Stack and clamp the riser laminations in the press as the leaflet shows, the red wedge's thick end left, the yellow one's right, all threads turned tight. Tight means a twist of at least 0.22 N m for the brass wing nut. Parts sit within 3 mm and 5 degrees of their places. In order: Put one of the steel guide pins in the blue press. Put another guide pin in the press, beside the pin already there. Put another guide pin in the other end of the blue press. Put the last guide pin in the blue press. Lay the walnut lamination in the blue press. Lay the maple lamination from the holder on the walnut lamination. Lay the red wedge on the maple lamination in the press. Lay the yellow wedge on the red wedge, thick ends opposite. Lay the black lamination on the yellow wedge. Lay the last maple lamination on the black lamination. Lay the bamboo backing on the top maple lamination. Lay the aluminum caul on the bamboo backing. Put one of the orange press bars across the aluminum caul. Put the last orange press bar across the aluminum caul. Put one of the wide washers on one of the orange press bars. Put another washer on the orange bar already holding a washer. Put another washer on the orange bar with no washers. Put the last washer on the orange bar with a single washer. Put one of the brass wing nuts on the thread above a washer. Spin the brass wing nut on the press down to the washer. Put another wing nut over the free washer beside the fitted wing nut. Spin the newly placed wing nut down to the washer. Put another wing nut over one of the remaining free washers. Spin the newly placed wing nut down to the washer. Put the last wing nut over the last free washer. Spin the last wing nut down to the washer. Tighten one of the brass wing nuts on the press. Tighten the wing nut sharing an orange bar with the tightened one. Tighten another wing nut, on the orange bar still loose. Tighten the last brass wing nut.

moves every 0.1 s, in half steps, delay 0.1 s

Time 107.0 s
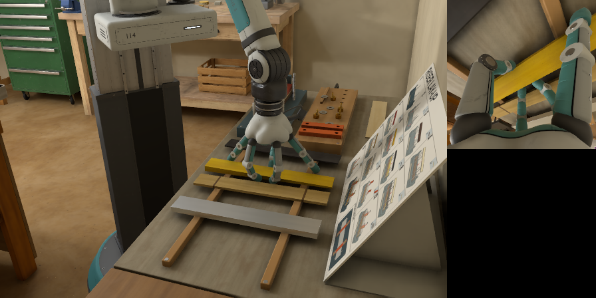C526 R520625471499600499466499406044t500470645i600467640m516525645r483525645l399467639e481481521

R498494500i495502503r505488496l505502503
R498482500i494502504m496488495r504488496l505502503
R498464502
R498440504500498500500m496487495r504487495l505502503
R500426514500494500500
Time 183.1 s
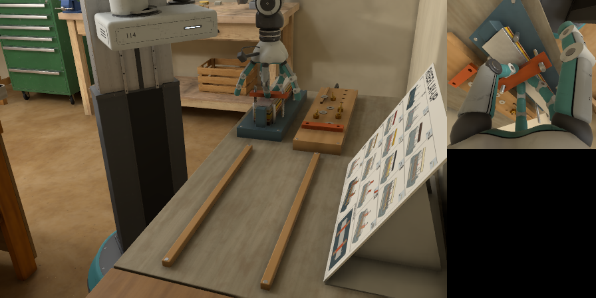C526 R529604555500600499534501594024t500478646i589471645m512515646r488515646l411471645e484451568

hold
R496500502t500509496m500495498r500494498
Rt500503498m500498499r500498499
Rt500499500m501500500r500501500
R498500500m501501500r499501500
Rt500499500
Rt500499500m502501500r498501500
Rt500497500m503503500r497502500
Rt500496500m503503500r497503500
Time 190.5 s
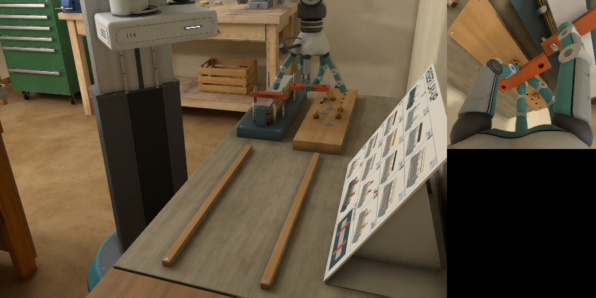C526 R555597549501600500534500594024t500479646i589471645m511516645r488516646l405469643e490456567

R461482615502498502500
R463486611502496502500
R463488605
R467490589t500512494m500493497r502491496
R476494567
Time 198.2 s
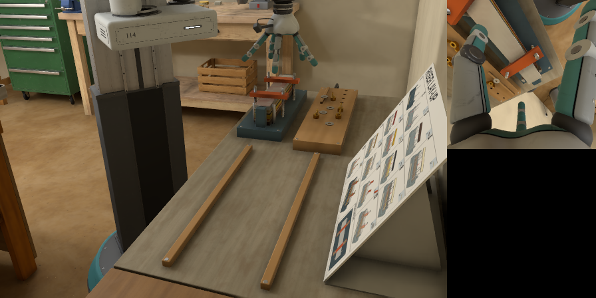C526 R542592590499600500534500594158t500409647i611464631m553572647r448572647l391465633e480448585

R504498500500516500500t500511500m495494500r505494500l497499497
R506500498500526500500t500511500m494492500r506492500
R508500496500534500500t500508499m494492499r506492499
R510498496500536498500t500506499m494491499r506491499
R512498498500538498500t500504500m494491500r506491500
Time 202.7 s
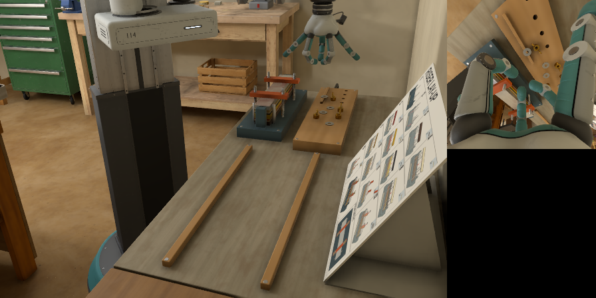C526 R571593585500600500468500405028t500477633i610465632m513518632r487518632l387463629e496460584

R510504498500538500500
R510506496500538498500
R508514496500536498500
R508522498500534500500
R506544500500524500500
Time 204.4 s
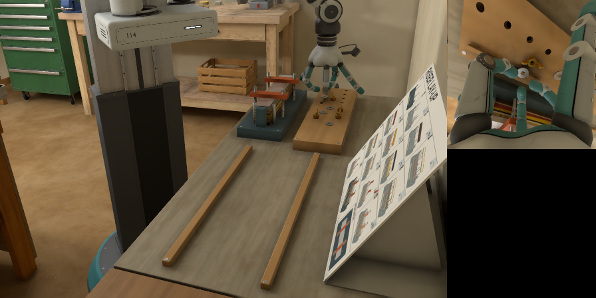C526 R575616585500600500430500428029t500477633i610465632m513518632r487518632l387463629e509476583

R500514498t500498500
R500514498
R498514498
R496512500
R496506500
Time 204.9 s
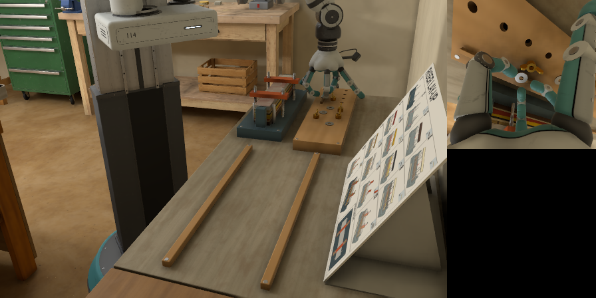C526 R576620584500600499430500429033t500475633i610465632m515520632r485520632l387463629e510479583

R498500500
hold
Rt500504500i503499497m498497500r502497500
Rt500505500m497496500r503496500
Rt500505500
Rt500505500m497496500r503496500
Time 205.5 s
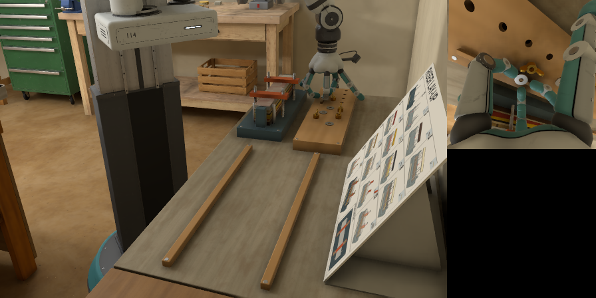C526 R576621584500600499430500429029t500478633i610465632m514518633r487518632l387463629e510479583

Rt500504500m497496500r503496500
Rt500505500m497496500r503496500
Rt500505500m497496500r503496500
Rt500505500m497496500r503496500
Rt500501498m499498498r501498498l501500501
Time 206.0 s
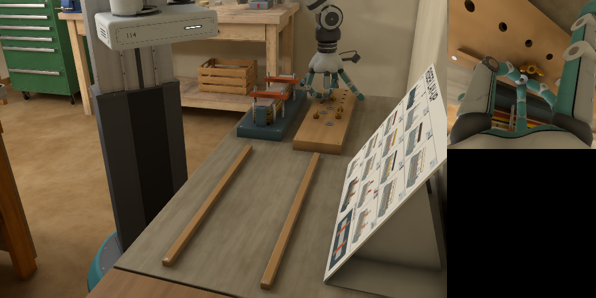C526 R576621584500600499430500429017t500484633i610465632m510514633r490514633l387463629e510479583

Rt500503496i500499500m498497496r502497496l503501503
Ri497501503l506502506
Ri495501504l507503506
Ri495502504r502497498l507503506
Ri496502503l506502505
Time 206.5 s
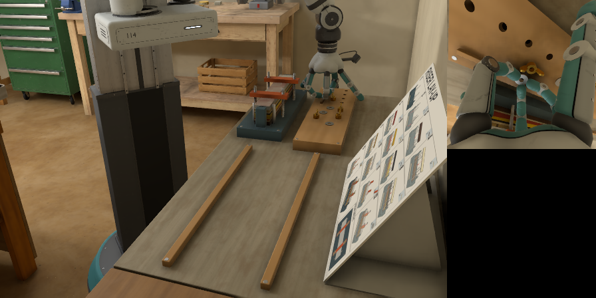C526 R576621584500600499430500429017t500484633i607465634m510513633r490514633l392465634e510479583

Ri496501503l506502505
R498492500i495501503l504501503
R498480500i495501503l501500501
R496470500
R496464502i496502502
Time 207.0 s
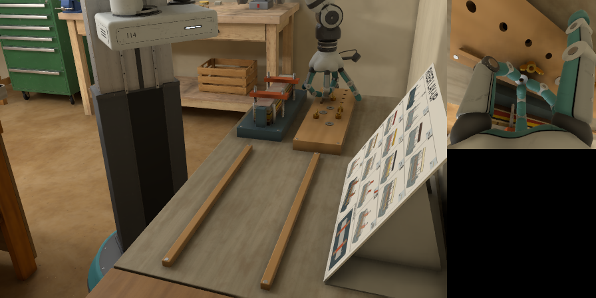C526 R576619584500600499430500429017t500484633i599467640m510513633r490514633l398467639e509477583

R494462502i496502502
R494460502
R480452501500498502500i497501502
R462434503
R440428504500496500500
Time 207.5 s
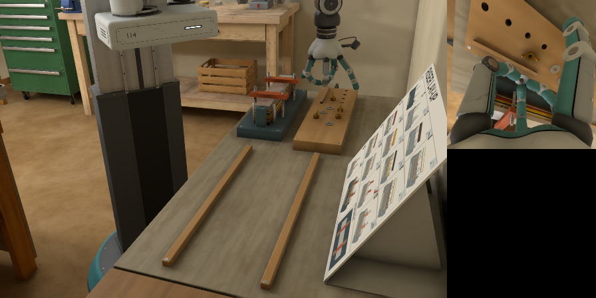C526 R574609584500600499431499428017t500484633i595469642m510513633r490514633l399467639e505470583

R416436505500494500500
R412458505500492500500
R424484506500494502500
R450504504500496502500
R476516501
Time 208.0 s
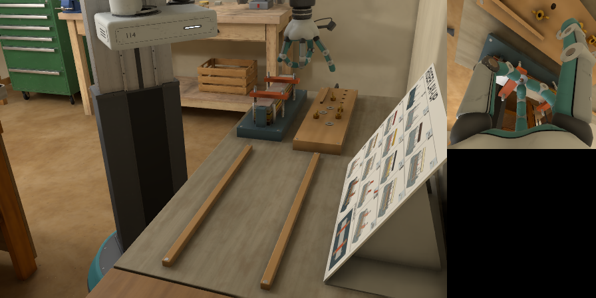C526 R554596585500600499434500425017t500484633i593470643m510513633r490513633l399467639e489454584

R492516500
R496508500
hold
hold
hold
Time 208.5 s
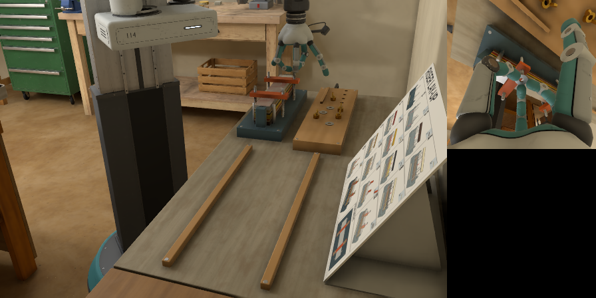C526 R551599586500600499435499424017t500484633i593470643m510513633r490513633l399467639e490454584

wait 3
R498506500
R496512498
R498514498
R498510500
hold
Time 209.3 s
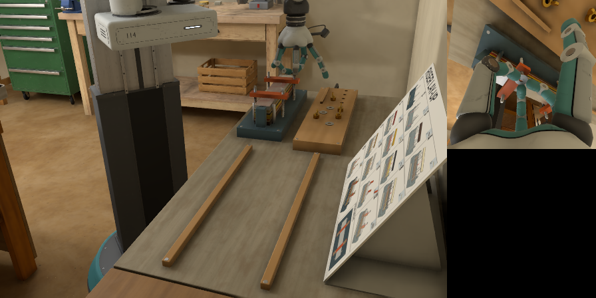C526 R551601585500600499435499424017t500484633i593470643m510513633r490513633l399467639e492456584

hold
hold
R498506500
R498514500
R498516500
R498512500
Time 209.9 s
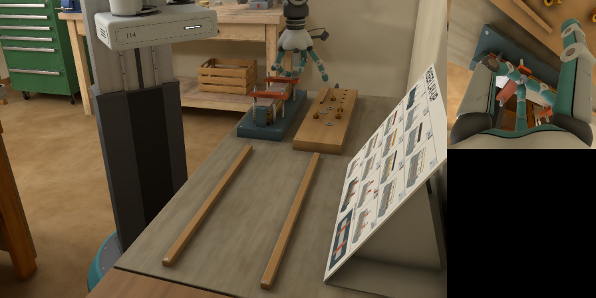C526 R551604585500600499435499424017t500484633i593470643m510513633r490513633l399467639e493458584

hold
hold
hold
Rt500502499m499499499r501499499
Rt500500499m500499500r500499500l499500500
Rt500499500m500501500r500501500
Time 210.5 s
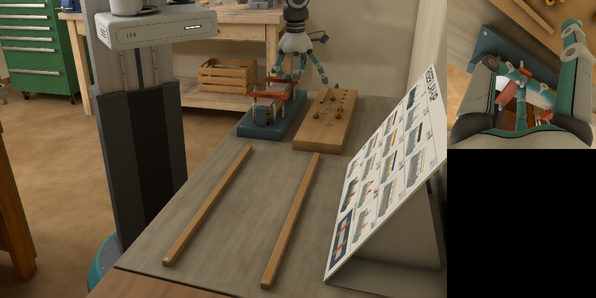C526 R551605585500600499435499424017t500484633i593470643m510513633r490514633l399467639e494458584

Rm501501500r499501500
Rt500498500m501502500r499502500
Rt500495500i509497495m503504500r497504500l495498496
Rt500492500i513496492m504506500r496506500l492497494
Rt500494500i512496491l491497493
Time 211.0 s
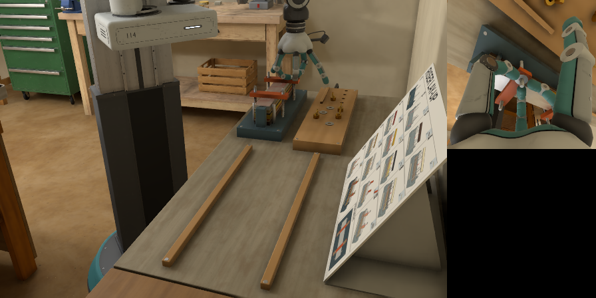C526 R551605585500600499435499424023t500480632i598468641m512516633r488516633l397466637e494458584

Rl493498494
Ri504499497l496499496
R498492500i505498496l498499498
R500480500l496499496
R512474486l496499496
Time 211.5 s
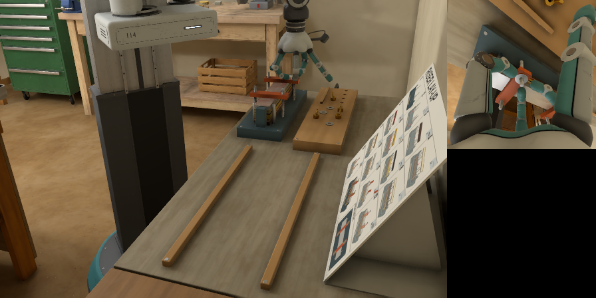C526 R551604585500600499435499424033t500475632i608465634m515520633r486520633l390464632e493457584

R535480465500498500500i504499496
R558490446500496500500i504499496l497499497
R574498432
R578506428500498500500i502499498
R574512432500496498500
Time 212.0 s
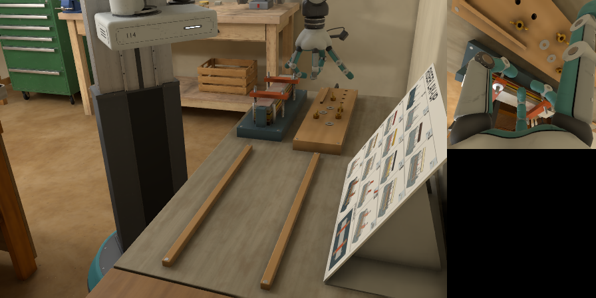C526 R566601573500600500436499423033t500475632i609465633m515520633r486520633l389464631e497461579

R556528448
R529550471i504499496
R510560490
R502552500
R496538502
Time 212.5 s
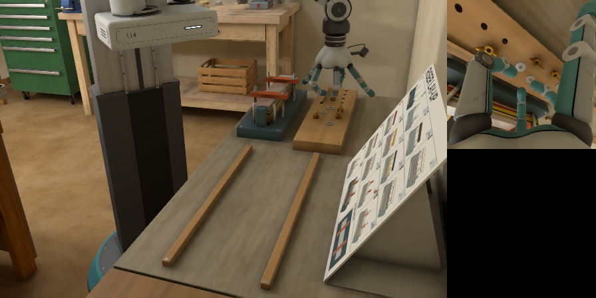C526 R576613563500600500438500422033t500475633i609465633m515520633r486520633l389464631e507474572

R496526500
R498514500
R496506502
hold
hold
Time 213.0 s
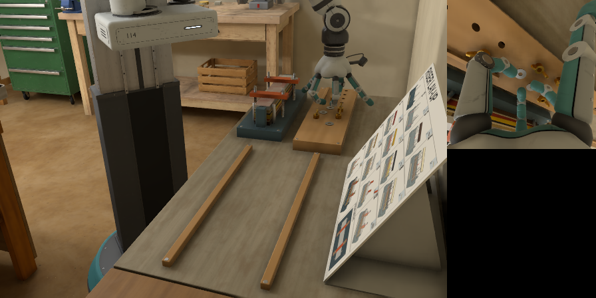C526 R576619563500600500438500422033t500475633i609465633m515520633r486520633l389464631e509479572

hold
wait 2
R498504502
R498510502
R498514502
R498514502500500502500
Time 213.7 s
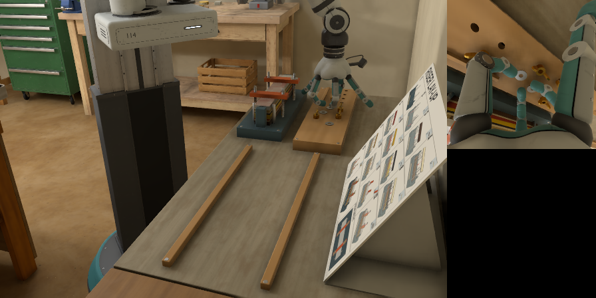C526 R576621563500600500438500422033t500475632i609465633m515520633r486520633l389464631e510480572

R496512502
R498510500
R498504500
hold
Rt500501500m499499500r501499500l498499498
Rt500505500m497496500r503496500
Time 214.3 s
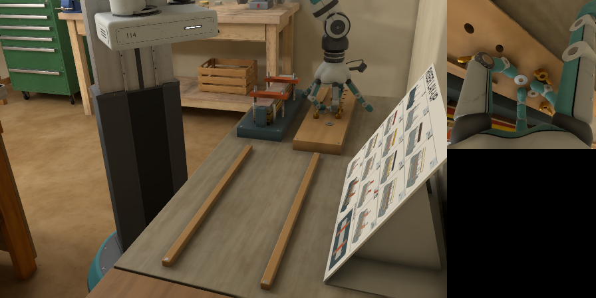C526 R576623563499600500438499422033t500476632i609465633m514520632r486520633l389464631e511482572

hold
Rt500504500m497496500r503496500
Rt500504500m497496500r503496500
Rt500504500m497496500r503496500
Rt500504500m497496500r503496500
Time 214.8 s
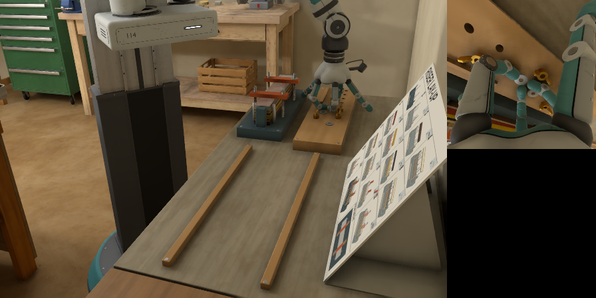C526 R576623563499600500438499422021t500482632i609465633m511515632r489515633l388463630e511482572

Rt500504500m497496500r503496500
Rt500500499m500499499r500499499
Rt500502498i502499498m499498498r501498498l501501501
Rt500503497i499500501m498497497r502497497l505502504
Rt500504498i497501503l507502506
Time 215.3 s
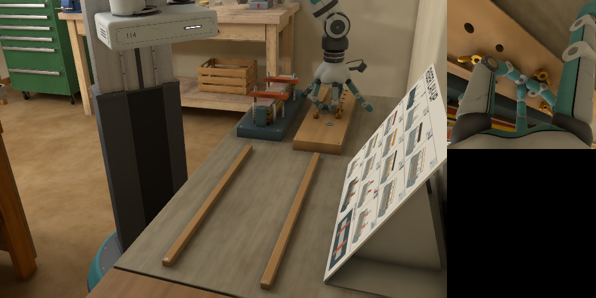C526 R576623563499600500438499422017t500483632i608465634m510513633r490513633l390464632e511482572

Ri496501503l506502505
Ri496501503l503501502
Ri497501502l501500501
R498498500i496501503
R498488500i496502503
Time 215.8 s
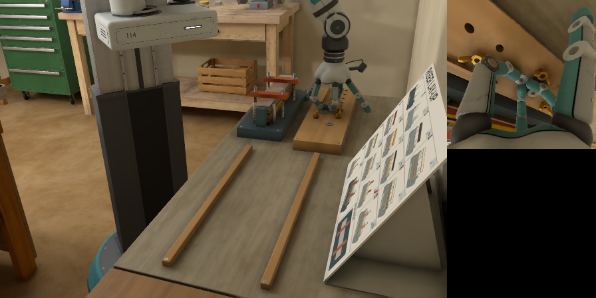C526 R576623563499600500438499422017t500483633i603466637m510513633r490513633l400467640e511482572

R498476502i496502503l499500499
R498466502
R496462502
R496462502
R496460502
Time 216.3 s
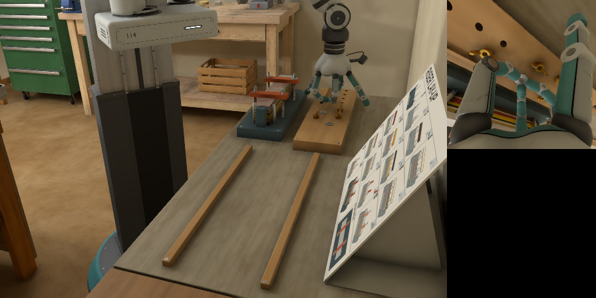C526 R576616564500600500438499422017t500483633i599468640m510513633r490513633l402468641e509478572

R492442504500498500500
R484422510500496500500
R465408523500494500500
R445412536500490500500
R422446550500484500500
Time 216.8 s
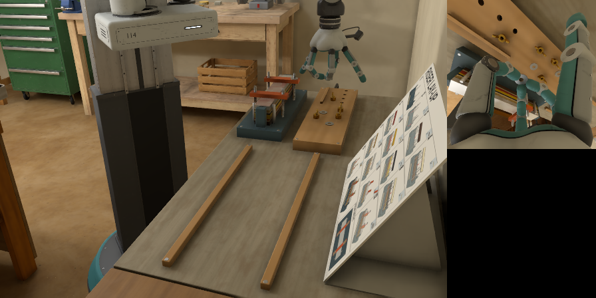C526 R569595568500600500442500419017t500483633i599468640m510513633r490513633l402468641e496461576

R404484561500482502500
R398504567502480502500
R398506567502480500500
R402506561500480500500
R412504555500482502500
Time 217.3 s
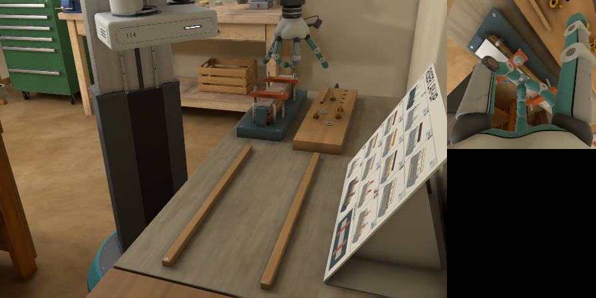C526 R543594585501600500458500409017t500483633i599468640m510513633r490513633l402468641e482449584

R431506544502486502500
R451510531502492502500
R474516515500496500500
R488520506500498500500
hold
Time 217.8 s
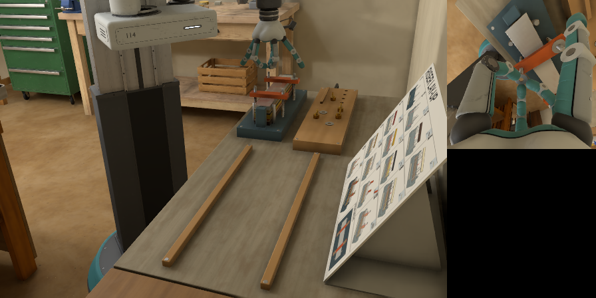C526 R532598593500600500465500406017t500483633i599468640m510513633r490513633l402468641e480447587

R498502500
hold
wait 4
R498504498
R498510496
R500510496
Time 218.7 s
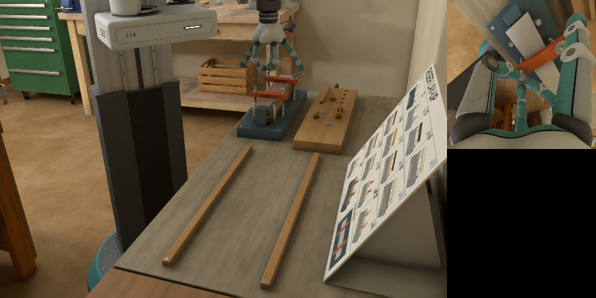C526 R532599593500600500465500406017t500483633i599468640m510513633r490513633l402468641e481448587

R500508498
R498506500
R498506500
hold
hold
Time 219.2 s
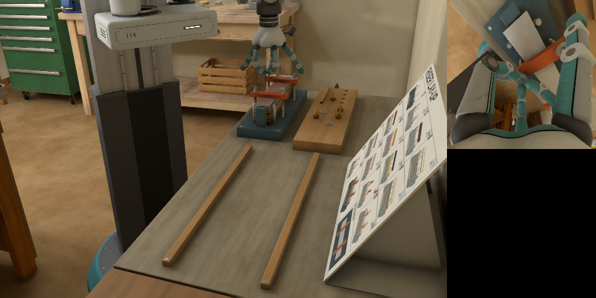C526 R532602593500600500465500406017t500483633i599468640m510513633r490513633l402468641e483449587

hold
R498506500
R498512500
R498514500
R498512500
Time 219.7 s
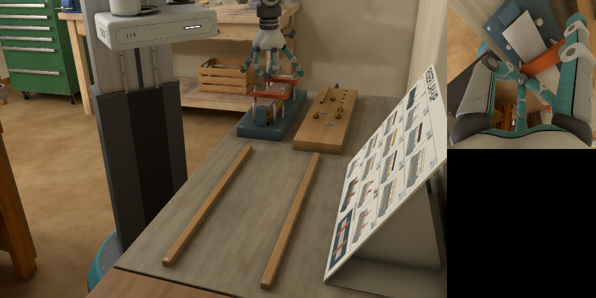C526 R532604593500600500465500406017t500483633i599468640m510513633r490513633l402468641e484450588

Rt500504496i499500500m498498498r502498498
hold
Ri498500501
R496500500t500504497i497501502r502497498
Rt500503498m498498498r501498498l497499498
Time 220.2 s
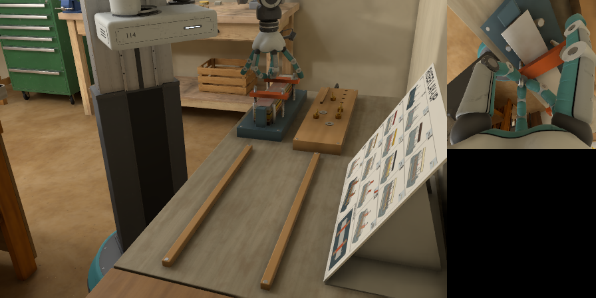C526 R532605593500600500465500406017t500484632i598468641m510514633r490514633l402468641e486451588

Rt500501500i499500500m499499500r501499500l499500499
Rt500499500i502499499m501500500r500501500l499500500
Rm501501500
Rt500498500r499501500
Rt500498500m501502500r498501500
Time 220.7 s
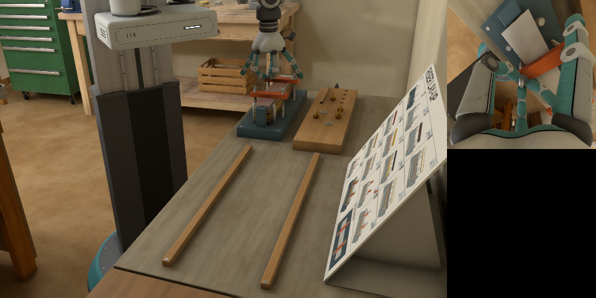C526 R532605593500600500465500406019t500483632i598468641m510514633r490515633l402469641e486451588

Rt500495500i503499498m503504500r496504500l496499498
Rt500494500i508498494m504506500r496506500l491497493
Ri508497494
Rt500497501i509497493m502503500r498503500l495498496
Ri508497493l490496491
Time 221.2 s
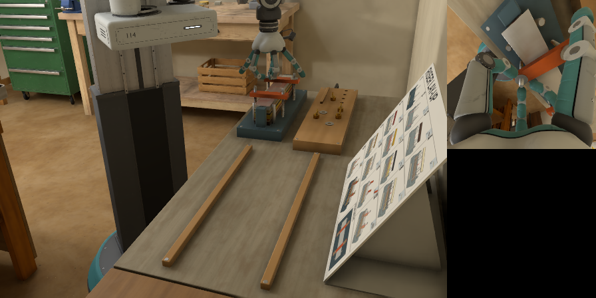C526 R532605593500600500465500406032t500476632i605466636m514520633r486520633l397467638e486451588

Ri506498494
R498496498i504499496l493498494
R500482498500498500500
R502466496500492500500l496499496
R510456486500462500500l498499498
